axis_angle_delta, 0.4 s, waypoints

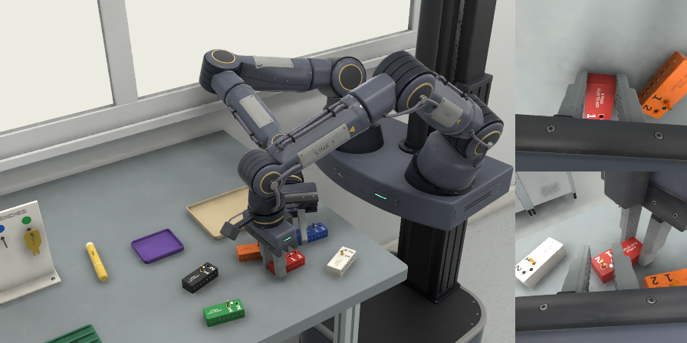R 541 144 50, 53 76 -38, 82 -58 -1, 22. L 603 150 15, -11 1 -99, -9 -100 0, 29. Camera 1216 872 784, -54 -67 -50, -77 64 -3

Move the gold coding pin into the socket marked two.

right position: -0.6 -0.8 1.1; rotation: 0.15 -0.85 0.51 0.3
left position: 0.0 0.0 -0.1; rotation: 0.00 0.05 1.00 0.3; gripper: 0.0
